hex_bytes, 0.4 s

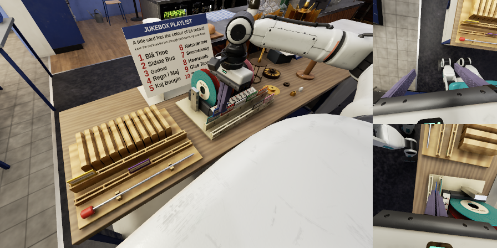R 130 382 419, -1 100 -1, -55 0 83, 2. L -343 235 -109, 0 100 0, 68 0 74, 128. Base. Head -41 49. Camera 1297, 0 75 66, 100 0 0

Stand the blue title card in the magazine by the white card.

3857707D97F97EB7E1FFF800800800800800800000800800800800800
